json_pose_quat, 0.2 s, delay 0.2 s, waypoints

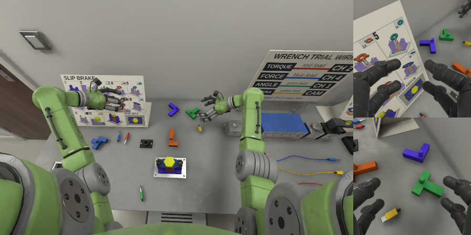R 576 -124 120, 21 71 -67, 95 -30 -2, 90, tips 19 -53 147, 18 53 147, -18 53 146, -18 -52 147. L 535 283 238, 54 -55 -64, -71 -71 0, 33, tips 19 24 146, 18 -24 147, -18 -24 147, -18 24 147. Base. Head 2 57. Camera 103 2 760, 55 2 -84, 4 -100 0
{"right": {"position": [0.576, -0.124, 0.120], "rotation": [0.248, -0.738, -0.537, -0.325], "gripper": 0.090, "thumb": [0.019, -0.053, 0.147], "index": [0.018, 0.053, 0.147], "middle": [-0.018, 0.053, 0.146], "ring": [-0.018, -0.052, 0.147]}, "left": {"position": [0.535, 0.283, 0.238], "rotation": [0.164, 0.836, -0.345, 0.393], "gripper": 0.033, "thumb": [0.019, 0.024, 0.146], "index": [0.018, -0.024, 0.147], "middle": [-0.018, -0.024, 0.147], "ring": [-0.018, 0.024, 0.147]}, "base": [0.000, 0.000, 0.000], "head": [0.035, 0.991]}

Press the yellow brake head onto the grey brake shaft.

{"right": {"position": [0.597, -0.135, 0.118], "rotation": [0.236, -0.761, -0.480, -0.367], "ring": [-0.018, -0.053, 0.147]}, "left": {"position": [0.536, 0.283, 0.238], "thumb": [0.018, 0.025, 0.146], "middle": [-0.018, -0.023, 0.146], "ring": [-0.018, 0.024, 0.146]}}
